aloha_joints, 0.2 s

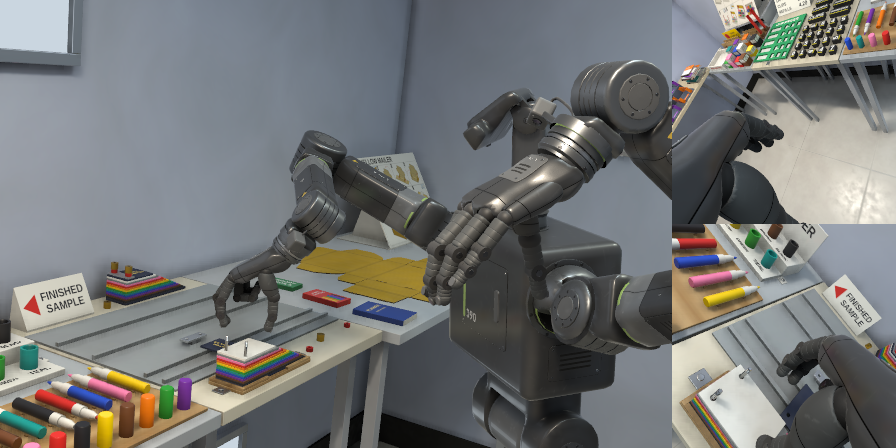R joints 126 40 -111 124 71 -87 109, 462 -161 101, 1 2 -100, 90 -43 1, 61, tips 15 9 124, 24 84 125, 6 84 125, -10 40 66, -22 39 59. L joints 19 112 24 88 110 -89 7, 381 494 353, 0 0 -100, -100 0 0, 96, tips 15 12 123, 21 -106 124, 4 -106 125, -13 -107 122, -28 -104 102. Torso joints 212. Base. Camera 788 1195 556, -32 -93 -19, -95 31 10
[0.339, 1.956, 0.419, 1.529, 1.922, -1.549, 0.115, 1.00, 0.015, 0.012, 0.123, 0.021, -0.106, 0.124, 0.004, -0.106, 0.125, -0.013, -0.107, 0.122, -0.028, -0.104, 0.102, 2.199, 0.700, -1.935, 2.169, 1.241, -1.512, 1.906, 0.63, 0.015, 0.009, 0.124, 0.024, 0.084, 0.125, 0.006, 0.084, 0.125, -0.010, 0.040, 0.066, -0.022, 0.039, 0.059, 0.212, 0.000, 0.000, 0.000]

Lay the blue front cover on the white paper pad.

[0.339, 1.955, 0.418, 1.529, 1.921, -1.549, 0.114, 1.00, 0.015, 0.012, 0.123, 0.021, -0.106, 0.124, 0.004, -0.106, 0.125, -0.013, -0.107, 0.122, -0.028, -0.104, 0.102, 2.195, 0.808, -1.953, 2.202, 1.181, -1.393, 1.704, 0.63, 0.015, 0.009, 0.124, 0.024, 0.084, 0.125, 0.006, 0.085, 0.125, -0.010, 0.040, 0.066, -0.021, 0.039, 0.059, 0.212, 0.000, 0.000, 0.000]
